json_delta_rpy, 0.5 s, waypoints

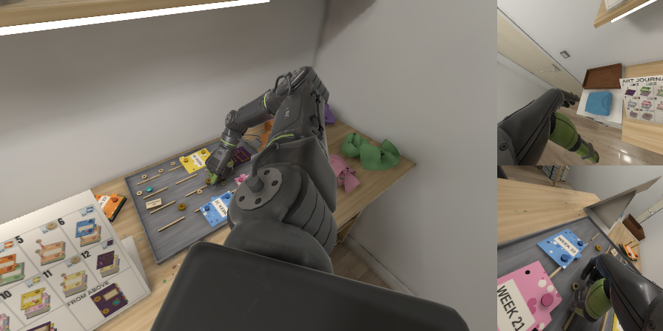R 268 -563 19, 0 -1 -100, 41 91 -1, 10, tips 17 30 107, 18 65 107, 6 43 74, -10 40 66, -21 39 60. L 497 221 524, 0 0 -100, -100 0 0, 96, tips 15 12 123, 21 -106 124, 4 -106 125, -13 -107 122, -28 -104 102. Base. Head -75 45. Camera 43 -81 620, 18 -69 -70, -97 -26 0

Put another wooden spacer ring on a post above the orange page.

{"right": {"position": {"x": 0.0, "y": 0.0, "z": -16.0}, "thumb": {"thumb_x": 0.0, "thumb_y": -0.1, "thumb_z": 0.0}, "index": {"index_x": 0.3, "index_y": 0.2, "index_z": 0.8}, "middle": {"middle_x": 0.0, "middle_y": 0.2, "middle_z": 0.4}, "ring": {"ring_x": -0.1, "ring_y": 0.3, "ring_z": -0.3}, "little": {"little_x": -0.1, "little_y": 0.3, "little_z": -1.4}}, "left": {"position": {"x": -0.1, "y": 0.0, "z": 0.0}, "rotation": {"roll": -0.1, "pitch": 0.0, "yaw": 0.0}}, "base": {"forward": 0.0, "left": -0.1, "turn_left": 0.0}}
